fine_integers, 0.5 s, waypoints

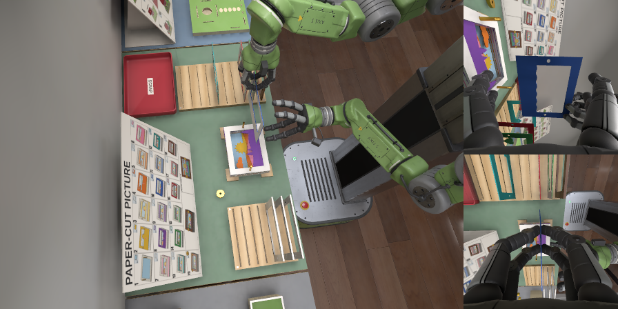R 458 -123 230, 0 0 -100, -100 -1 0, 0, tips 18 -5 145, 18 6 145, -18 6 145, -18 -5 145. L 415 -27 153, 100 1 -1, 1 0 100, 126, tips 18 83 142, 18 -83 142, -18 -83 141, -18 83 141. Base. Camera 621 342 941, -9 -34 -94, -99 13 5
45781,-12319,23020,22268,-22133,-13,0,1827,-516,14493,1842,582,14550,-1842,563,14529,-1842,-539,14521,41506,-2654,15283,12144,12229,12102,12610,1833,8331,14162,1842,-8271,14163,-1842,-8302,14124,-1842,8280,14134,0,0,0

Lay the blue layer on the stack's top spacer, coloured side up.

45789,-12360,23006,22265,-22132,-18,0,1827,2260,12584,1842,-3471,11405,-1842,-3365,11417,-1842,3364,11422,42667,-5282,16417,12072,12207,12098,12610,1834,8254,14189,1842,-8306,14145,-1842,-8313,14114,-1842,8251,14183,7,3,2
